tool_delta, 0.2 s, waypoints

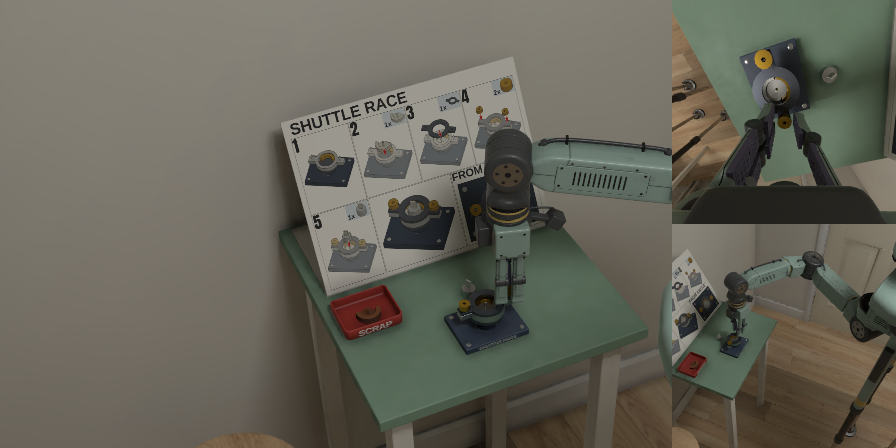R 157 1225 1277, 0 100 0, -6 0 100, 24. Base. Camera 1304, -6 64 76, 100 9 0

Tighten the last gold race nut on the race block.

R500500501500500445500 B500500500
